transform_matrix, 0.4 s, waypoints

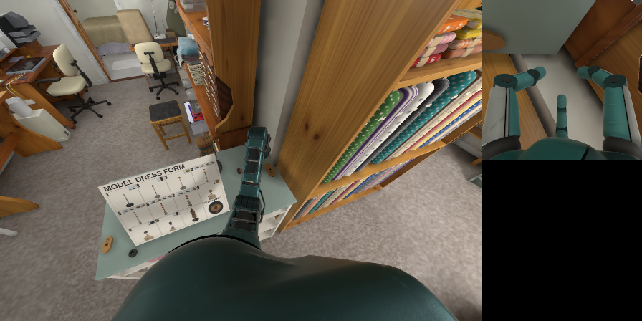R 583 -343 938, 71 -32 -63, 68 7 73, 59, tips 0 -38 153, 33 19 153, -33 19 152. Base. Head -24 52. Camera 98 -31 1543, 56 -25 -79, -41 -91 0
matrix: 0.190 0.682 0.706 0.583 0.945 0.067 -0.319 -0.343 -0.265 0.729 -0.632 0.938; gripper: 0.059; thumb: 0.000 -0.038 0.153; index: 0.033 0.019 0.153; middle: -0.033 0.019 0.152
base: 0.000 0.000 0.000
head: -0.421 0.910

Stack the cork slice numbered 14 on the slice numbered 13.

matrix: -0.283 0.715 0.639 0.552 0.874 0.466 -0.135 -0.360 -0.395 0.521 -0.757 0.894
base: 0.000 0.000 -0.001
